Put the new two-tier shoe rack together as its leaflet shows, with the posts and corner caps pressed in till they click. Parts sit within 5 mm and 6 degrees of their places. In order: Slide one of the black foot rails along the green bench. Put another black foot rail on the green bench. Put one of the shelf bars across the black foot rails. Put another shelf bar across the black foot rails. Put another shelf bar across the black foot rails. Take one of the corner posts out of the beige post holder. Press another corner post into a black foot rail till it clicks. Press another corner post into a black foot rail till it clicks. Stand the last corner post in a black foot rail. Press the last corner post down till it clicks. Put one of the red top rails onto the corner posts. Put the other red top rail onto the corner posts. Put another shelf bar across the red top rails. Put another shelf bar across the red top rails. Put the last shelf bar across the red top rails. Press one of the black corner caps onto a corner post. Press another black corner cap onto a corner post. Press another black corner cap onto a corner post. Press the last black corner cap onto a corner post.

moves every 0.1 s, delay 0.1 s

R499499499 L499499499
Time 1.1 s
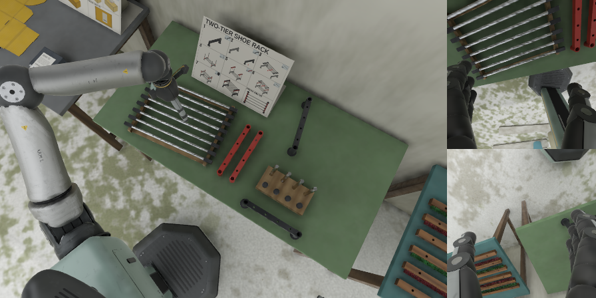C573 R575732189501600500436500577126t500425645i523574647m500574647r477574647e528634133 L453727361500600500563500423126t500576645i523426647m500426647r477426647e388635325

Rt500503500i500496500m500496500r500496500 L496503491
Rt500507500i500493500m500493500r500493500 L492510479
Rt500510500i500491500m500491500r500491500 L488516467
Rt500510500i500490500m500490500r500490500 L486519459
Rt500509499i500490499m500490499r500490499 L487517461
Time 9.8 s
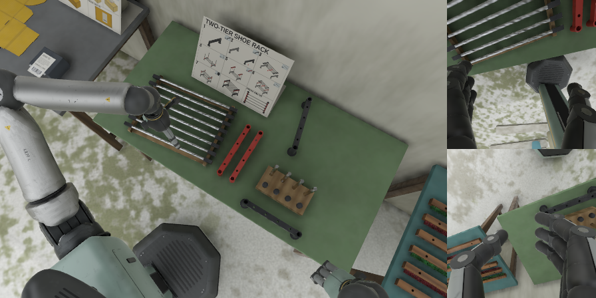C573 R570720218500600500436500576037t500472645i523527647m500527647r477527647e538636152 L446737340500600500564500423126t500576645i523426647m500426647r477426647e375640326

B523486529
L503501501500500501500 B533481541
B542477551
B548474559
L500499499 B553472565
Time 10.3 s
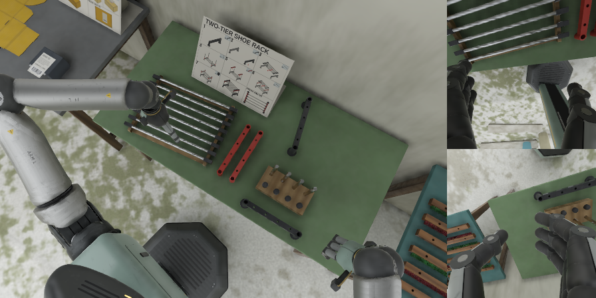C573 R582720239500600500427500568037t500472645i523527647m500527647r477527647e559636170 L444737345500600500572500431126t500576645i523426647m500426647r477426647e377640323

B554471567
B554471567
B554472567
B549474562
B541477552
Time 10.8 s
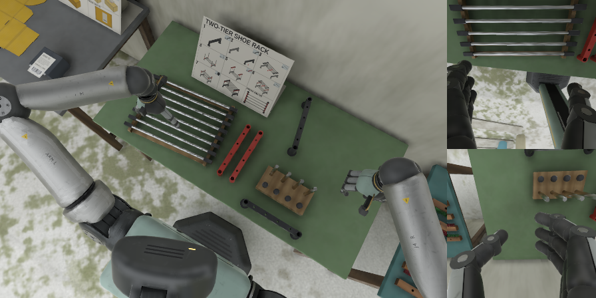C573 R600720288500600500412500547037t500472645i523527647m500527647r477527647e595636214 L440737355500600500587500452126t500576645i523426647m500426647r477426647e380640317

B535481543
B526485533
B515491520
hold
hold
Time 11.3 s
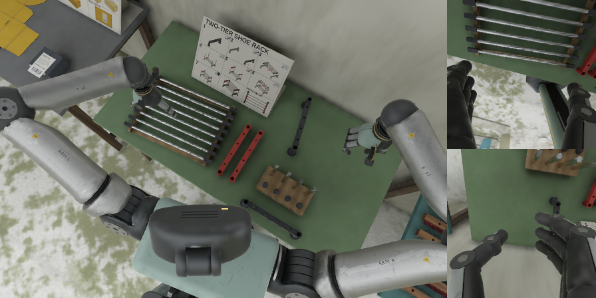C573 R605720318500600499406500534037t500472645i523527647m500527647r477527647e610636243 L436737361500600500594500465126t500576645i523426647m500426647r477426647e381640313

hold
hold
hold
hold
hold
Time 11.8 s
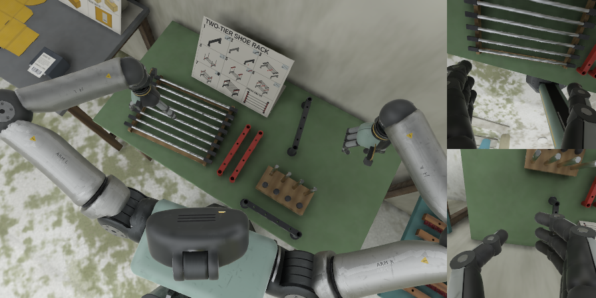C573 R604720317500600500406500534037t500472645i523527647m500527647r477527647e609636244 L435737360500600500594500465126t500576645i523426647m500426647r477426647e382640313

hold
hold
hold
R496512508
R492525519
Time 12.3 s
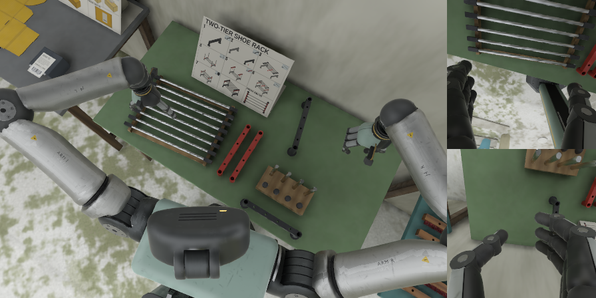C573 R604720317500600500406500534037t500472645i523527647m500527647r477527647e609636244 L436737360500600500594500465126t500576645i523426647m500426647r477426647e382640313

R489536527
R487540530e500522537
R485542531e498526539
R485543531e496529540
R485542531e494532540
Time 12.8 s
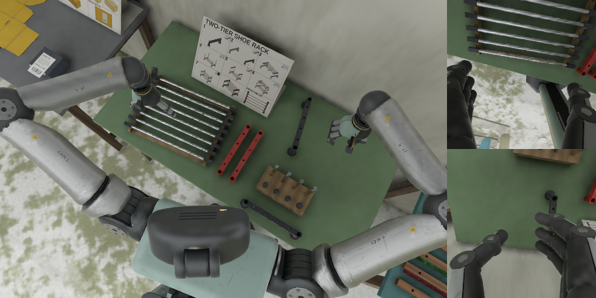C573 R598739332500600499406500534037t500472645i523527647m500527647r477527647e609645261 L436737361500600500594500465126t500576645i523426647m500426647r477426647e382640313

R486541531e493535538
R486543532e489536537
R486542531
R485543532502499499500
R486541532e479537533
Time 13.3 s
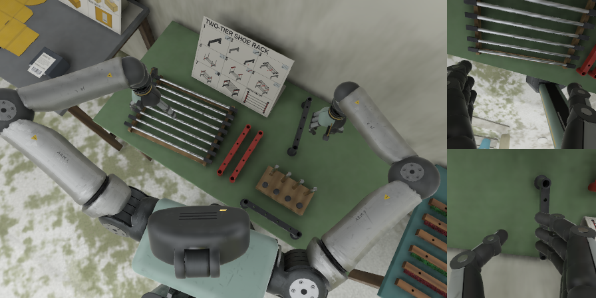C573 R590764352500600499406500535037t500472645i523527647m500527647r477527647e601666285 L436737360500600500594500465126t500576645i523426647m500426647r477426647e382640313

R486541531501500500500
R488538528
R490532523
R493521516
R496510508
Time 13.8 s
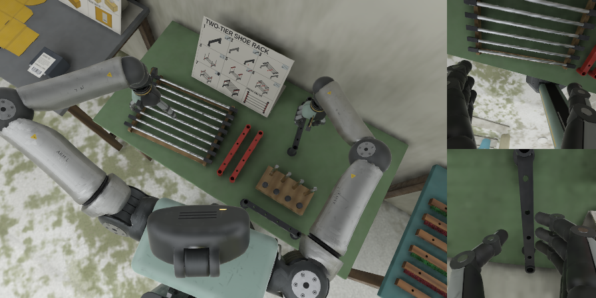C573 R584784366500600499406500535037t500472645i523527647m500527647r477527647e590681298 L436737361500600500594500465126t500576645i523426647m500426647r477426647e382640313

R499502502
hold
R501499498501500500500
hold
hold
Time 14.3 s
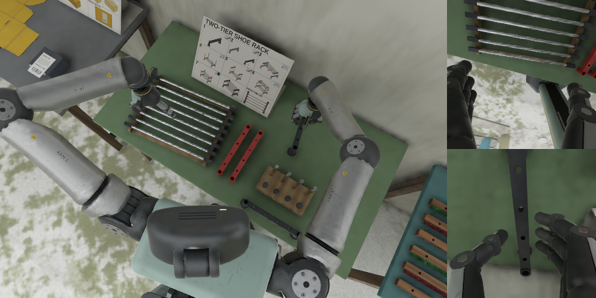C573 R583787369500600500406500534037t500472645i523527647m500527647r477527647e587684300 L435737360500600500594500465126t500576645i523426647m500426647r477426647e382640313

hold
hold
R501499498
R502500498
hold
hold
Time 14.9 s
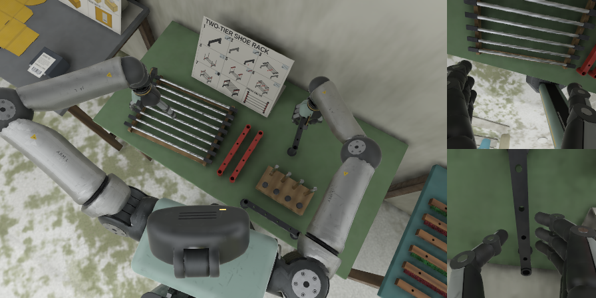C573 R583787369500600501406500534037t500472645i523527647m500527647r477527647e588684299 L435737360500600500594500465126t500576645i523426647m500426647r477426647e382640313

hold
R499507498
R498516498
R498521498e496522505
R500519499t500502500i500498500m500498500r500498500
R501512498t500505500i500495500m500495500r500495500
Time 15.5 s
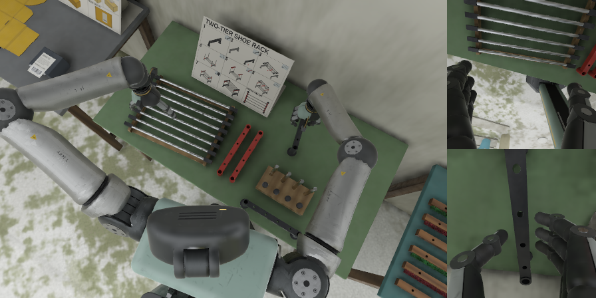C573 R582794369500600500406500534037t500472645i523527647m500527647r477527647e587691300 L435737360500600500594500465126t500576645i523426647m500426647r477426647e382640313

R500503498t500505500i500495500m500495500r500495500
R500500498t500505500i500495500m500495500r500495500
Rt500505500i500495500m500495500r500495500
Rt500505500i500495500m500495500r500495500
Rt500505500i500495500m500495500r500495500
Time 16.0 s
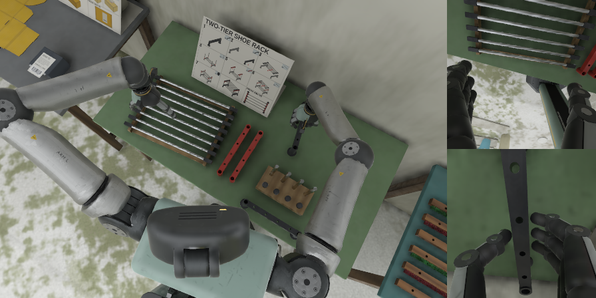C573 R582796369500600501406500534025t500478645i523520647m500520647r477520647e587691300 L435737360500600500594500465126t500576645i523426647m500426647r477426647e382640313

Rt500505500i500495500m500495500r500495500
Rt500501500i500499500m500499500r500499500
R501499498t500509496i500496498m500496498r500496498
Rt500517493i500492497m500492497r500493497
Rt500522490i500489496m500489496r500489496
hold
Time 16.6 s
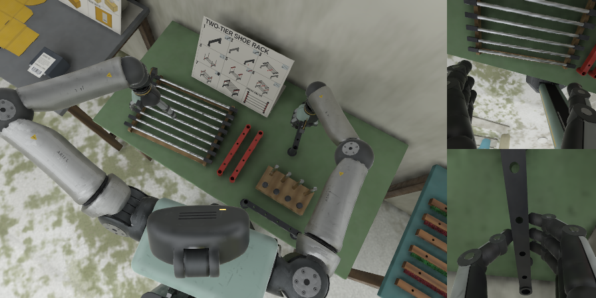C573 R583796369500600501406500534017t500482645i523517647m500517647r477517646e587691300 L436737360500600500594500465126t500576645i523426647m500426647r477426647e382640313

R500498498i500488496m500488496r500489496
R499493498500501501500
R498489497500502500500
R493491494500506500500
R487496491500509500500
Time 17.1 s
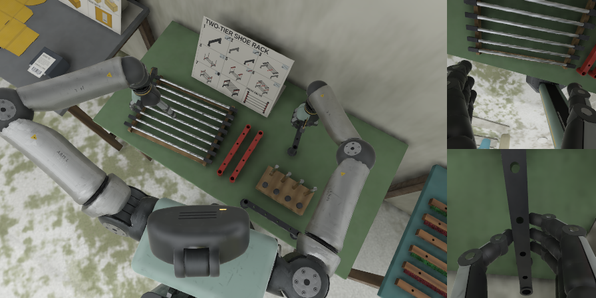C573 R582794368500600500407500536016t500482644i523516647m500516647r477516646e587690300 L436737360500600500594500465126t500576645i523426647m500426647r477426647e382640313

R485499489500510500500
R485500489500510500500
R488501491500508500500
R492504493500506501500
R496506496
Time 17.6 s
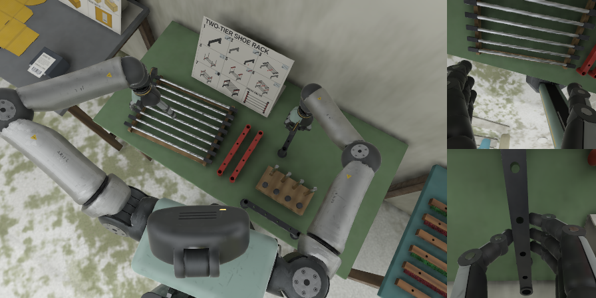C573 R575793364500600501414500551016t500482644i523516647m500516647r477516646e590690298 L435737360500600500594500465126t500576645i523426647m500426647r477426647e382640313

R499506498
R500504498
hold
hold
hold
